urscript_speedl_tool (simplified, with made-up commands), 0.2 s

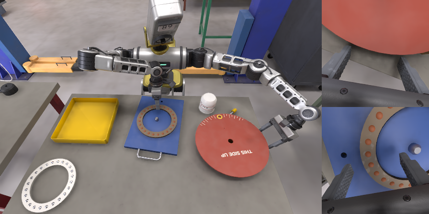R -39 685 620, 3 99 -12, -5 -12 -99, 80. L 481 733 407, -52 85 -6, -12 0 99, 80. Base. Camera 762, -3 76 65, 100 4 0

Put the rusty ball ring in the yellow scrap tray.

right: speedl(in_tool([-0.028, -0.042, 0.019, -0.03, -0.11, 0.02]), a=5)
right: rq_move(70)
left: speedl(in_tool([0.000, 0.000, 0.000, 0.00, 0.00, 0.00]), a=5)
left: rq_move(69)
set_base([0.000, 0.000, 0.00])
